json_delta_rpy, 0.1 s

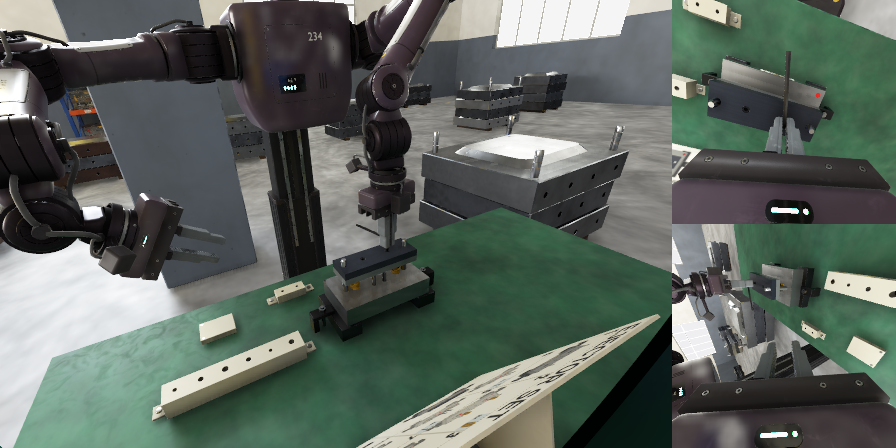R 417 -300 233, -21 79 -57, 15 -55 -82, 22. L 442 25 157, 0 0 -100, -21 98 0, 5. Base. Camera 901 -290 481, -82 36 -45, 44 90 -7

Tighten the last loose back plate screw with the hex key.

{"left": {"grip": 0.00}}
